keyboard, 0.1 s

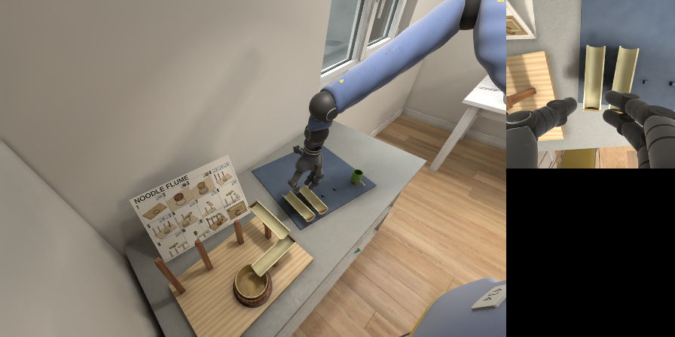R 160 703 613, -8 100 -1, 87 7 49, 39, tips 0 -32 177, 15 30 178, -15 30 178. Base. Camera 1678, -5 69 72, 100 7 0

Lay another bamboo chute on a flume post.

> d16 f11 w14 k2 e1 j2
